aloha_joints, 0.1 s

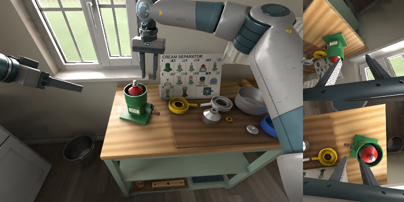R joints 110 18 -96 79 -72 93 -100, 663 -61 272, 0 0 -100, 34 94 0, 42. L joints 121 70 -102 132 84 -58 38, 568 254 306, 60 -37 -71, 52 85 0, 80. Torso joints 697. Base. Camera 139 -8 579, 74 -9 -67, -12 -99 0
[2.114, 1.214, -1.782, 2.311, 1.461, -1.009, 0.655, 0.62, 1.917, 0.311, -1.680, 1.371, -1.250, 1.629, -1.742, 0.32, 0.697, 0.000, 0.000, 0.000]

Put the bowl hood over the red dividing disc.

[2.114, 1.215, -1.783, 2.311, 1.461, -1.009, 0.654, 0.62, 1.913, 0.480, -1.684, 1.534, -1.270, 1.626, -1.748, 0.36, 0.697, 0.000, 0.000, 0.000]
